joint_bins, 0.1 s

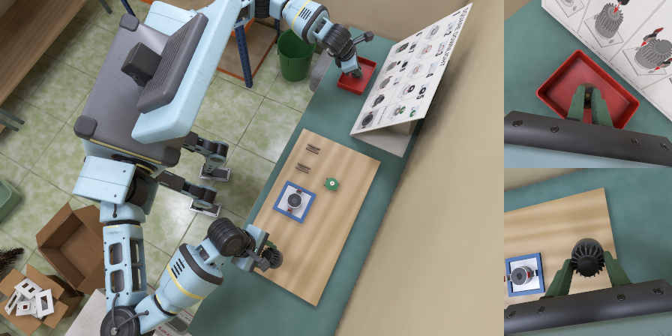R joints 121 72 -81 132 -111 86 -107, 483 -329 117, 46 -8 -88, -23 -97 -3, 50. L joints 105 55 -73 88 -124 71 50, 668 398 35, 51 13 -85, 25 -97 0, 13. Torso joints 330. Base. Camera 530 -347 1025, -16 28 -95, 97 22 -10

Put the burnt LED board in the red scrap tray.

128 128 128 128 128 128 128 93 127 128 128 128 127 127 129 0 128 128 128 128
